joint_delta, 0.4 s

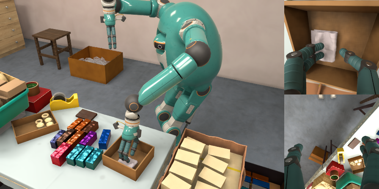R joints 111 25 -53 84 93 -112 -5, 436 59 1075, 0 0 -100, 0 100 0, 126, tips 0 -75 146, 12 74 147, -12 74 147. L joints 74 94 -92 85 -90 47 -121, 441 600 776, 13 18 -97, -67 -71 -22, 33, tips 0 26 146, 12 -24 146, -12 -24 146. Torso joints 446. Camera 554 1302 1524, -19 -82 -53, -97 22 1

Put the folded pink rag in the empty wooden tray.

L515480534393660621334507t500503500i500496500m500497500
